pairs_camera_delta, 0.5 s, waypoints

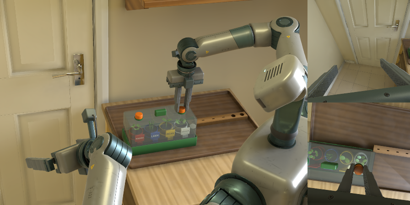R 106 19 1951, -6 79 61, 95 -13 27, 26. L -238 124 1246, -58 7 81, 77 -27 58, 128. Base. Camera 1248, 5 -83 -56

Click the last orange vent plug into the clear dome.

R: position x=+0 y=-1 z=-2 rotation rx=+0.0 ry=+0.0 rz=+0.1 grip=-26 | L: position x=+1 y=+0 z=-1 | base forward=+0 left=+0 turn_left=+0.0
